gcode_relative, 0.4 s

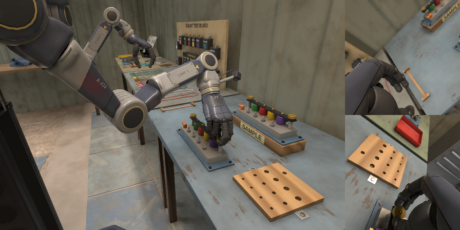R 502 -121 86, 1 0 -100, -11 -99 0, 16, tips 15 30 124, 24 61 125, 6 63 125, -10 43 56, -22 42 51. L 375 346 253, 0 0 -100, -98 17 0, 32, tips 15 -23 124, 23 -71 126, 6 -70 125, -10 -41 66, -21 -39 59. Base. Camera 192 -609 425, 28 87 -41, 94 -32 -5

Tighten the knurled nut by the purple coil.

T1 G91 G1 X-0.2 Y0.0 Z-0.5 A0.0 B0.1 C-1.6 S1.4
T1 M100 (thumb) -0.6 -3.8 1.5
T1 M100 (index) 0.1 1.0 0.5
T1 M100 (middle) 0.7 2.4 1.0
T2 G91 G1 X0.0 Y0.0 Z0.0 A0.0 B0.0 C0.0 S32.0
